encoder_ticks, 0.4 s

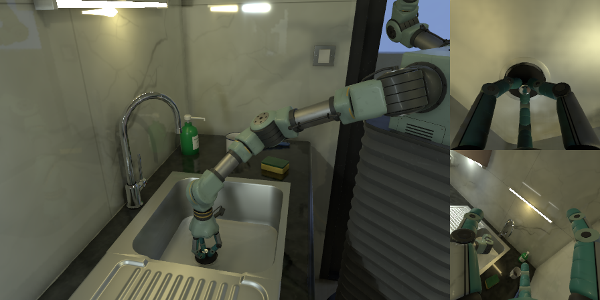R joints 104 16 -27 119 -125 88 -74, 329 59 1543, 31 95 -7, 95 -31 4, 142, tips 0 -82 147, 71 41 147, -71 41 147. L joints 66 20 126 61 81 66 119, 367 594 697, 1 0 -100, -65 -76 0, 12, tips 0 14 146, 12 -7 146, -11 -7 146. Torso joints 418. Camera -372 955 1434, 78 -47 -41, -52 -85 -2
3232,2232,1745,3402,622,3052,1204,142,0,-82,147,71,41,147,-71,41,147,2804,2280,3487,2747,2971,2798,3407,12,0,14,146,12,-7,146,-11,-7,146,418

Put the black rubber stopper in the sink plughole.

3233,2231,1745,3401,622,3052,1204,142,0,-82,147,71,41,147,-71,41,147,2804,2280,3487,2747,2971,2798,3406,17,0,17,146,15,-9,146,-14,-8,146,418
